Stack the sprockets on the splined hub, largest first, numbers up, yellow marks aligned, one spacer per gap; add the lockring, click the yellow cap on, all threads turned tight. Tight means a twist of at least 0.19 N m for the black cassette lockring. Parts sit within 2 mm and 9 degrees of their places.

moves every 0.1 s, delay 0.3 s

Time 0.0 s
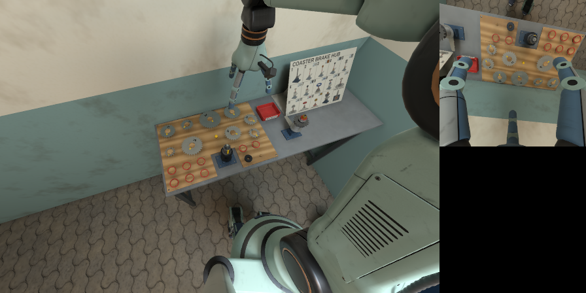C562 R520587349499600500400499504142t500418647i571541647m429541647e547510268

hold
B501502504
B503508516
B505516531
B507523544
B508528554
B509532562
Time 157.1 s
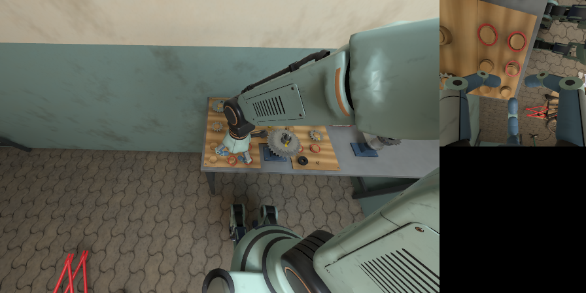C562 R514632310500600500469500405044t500470633i526515633m475515632e548508258

R500518500
R500516500500498500500
R500511500
R500506499
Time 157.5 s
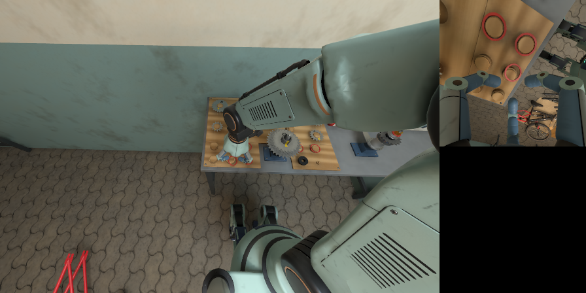C562 R514638310500600499492499400044t500470633i526515633m475515632e546510262

hold
R500500500
hold
hold
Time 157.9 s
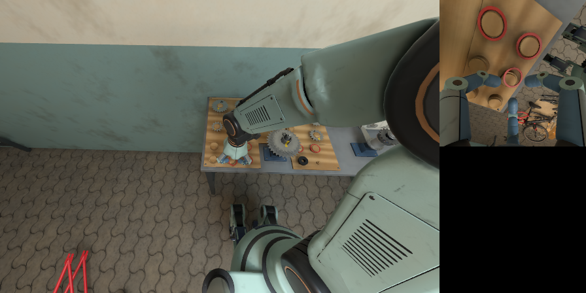C562 R515644310500600499494499400044t500470633i526515633m475515632e544512266

hold
R499500501t500513500i489494500m510494500
R498501501
R496502502t500512500i489494500m510494500
R494503504501499501500t500499499i498499498m501499499
R493504504t500499499i498499498m502499499
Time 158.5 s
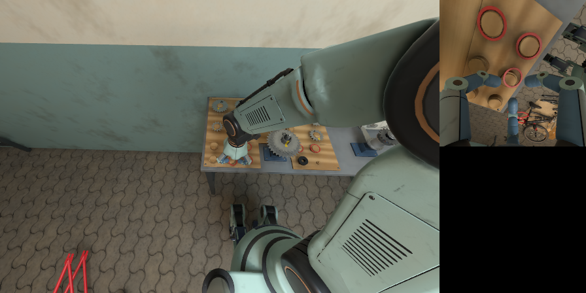C562 R514644310500600500494500400040t500472633i525514633m476514632e544512266

R493504504500499500500t500501500i498499500m503498500
R496502503i497498501
R498501502500499500500t500504501
R499503500t500502499i497498499m502499499
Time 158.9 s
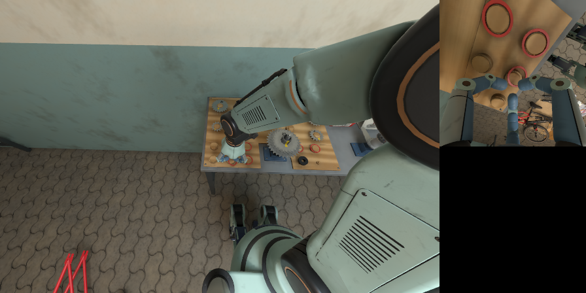C562 R512645312499600500495500400022t500480632i516509632m483510632e543513268

R500506500t500499500i499500500m501500500
R500506500t500501500
R500505500
hold
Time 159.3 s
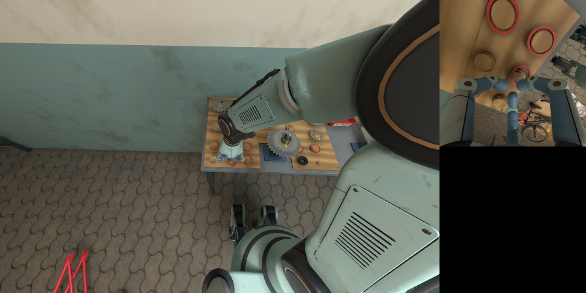C562 R511646312499600500496500400014t500484633i513507633m487507632e541514269

Rm499500500
R500500500
hold
hold
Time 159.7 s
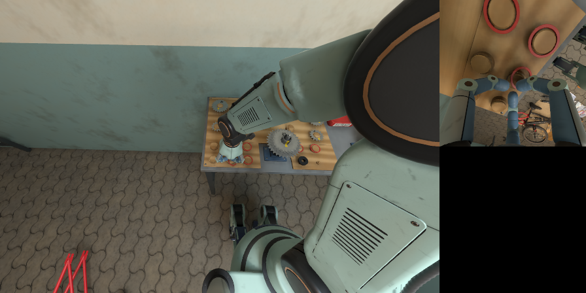C562 R511648312499600500496500400013t500485633i512508633m487508632e541514271

R500501500
R500502500
R500502500
R500502500
R500503500
R500503500
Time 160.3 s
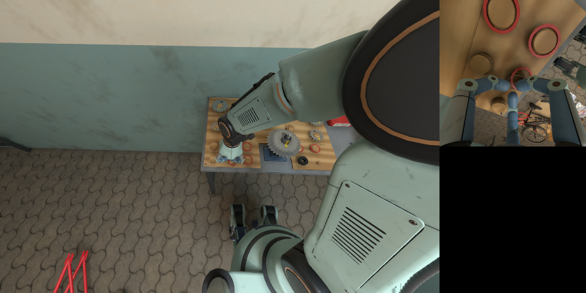C562 R511648312499600500496500400014t500485633i512508633m487508632e540515271

R500502500
R500502500
R500502500
R500502500i501500500
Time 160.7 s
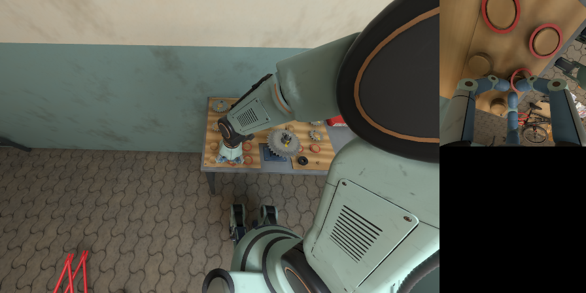C562 R511650312499600500496500400014t500485633i512508633m487508632e540515272

R500500500
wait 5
Rt500505500i496498500m504498500
hold
Rt500505500
R500501500t500505500i496498500m504498500
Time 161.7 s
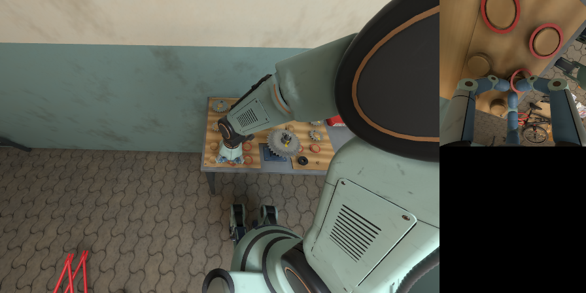C562 R511650312499600500496500400014t500485633i513507632m487508632e540515272

Rt500505500i496497500m504498500
Rm504498500
Rt500499500i501500500m504497500
Rt500502498i498499498m502499498
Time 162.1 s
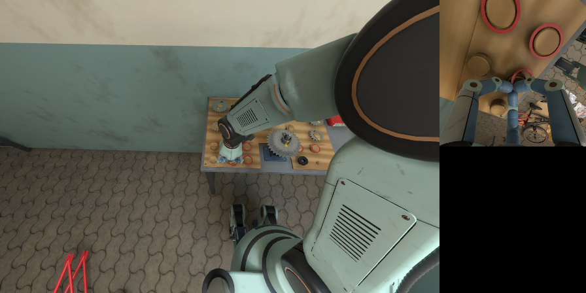C562 R511650312499600500496500400003t500492632i508505632m491505632e540515272

Rt500503497i495497496m504498496
R500499500
R500498500t500504498
R500495500i496497497
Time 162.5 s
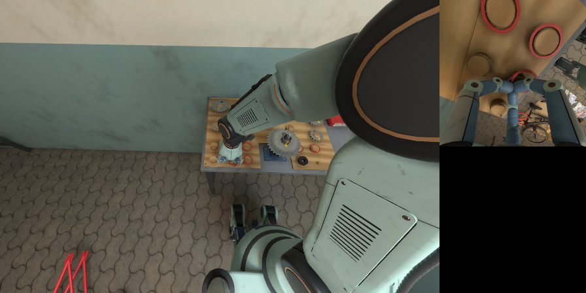C562 R511650312499600500496500400001t500493633i508505632m493504633e540515272

R500489501m504497497
R500486510
R500488526
R499493538
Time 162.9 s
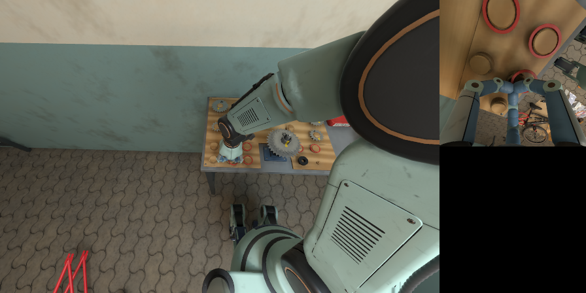C562 R511648312499600500496500400000t500493632i507505632m493505632e540515271

R499497544
R499500545
R499500546
R499505541
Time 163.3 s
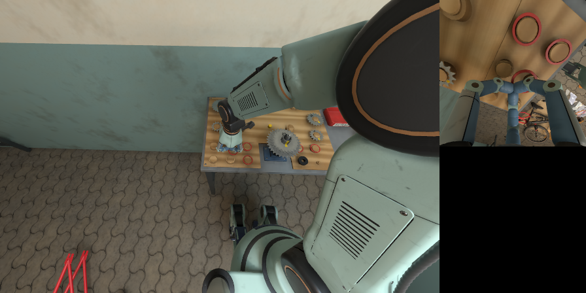C562 R510644324499600500496500400000t500493632i507505632m493505632e541516273

R499515532
R500520521
R500519509
R500513502
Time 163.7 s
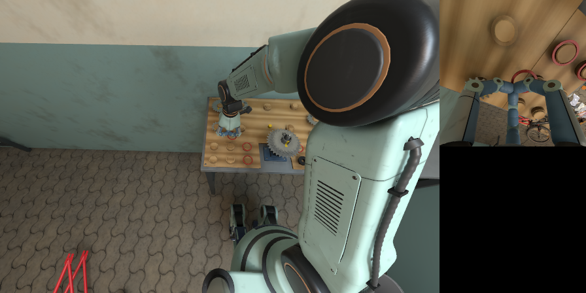C562 R510645343499600499496499400000t500493632i507505632m493505632e538523283

R500508500
R500504500
R500503499
R500502499t500502499i498498499m502499499
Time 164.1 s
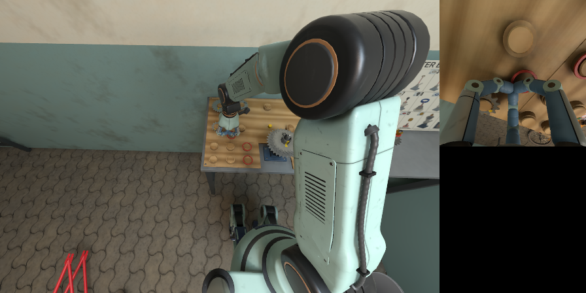C562 R510652347499600500496500400000t500493632i507505632m493505632e536529290

Rt500500499i499500500m501500500
Rt500498500i502501500m498501500
Rt500495500i504502500m496502500
Rt500493500i506503500m496502500
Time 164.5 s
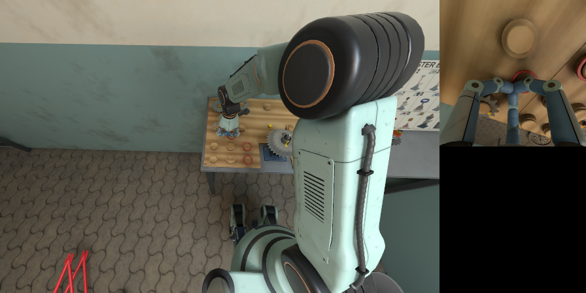C562 R510654347499600500496500400000t500493632i507505632m493505632e536529290

Ri504502500
Rt500497500i502501500m498501500
hold
R500498500
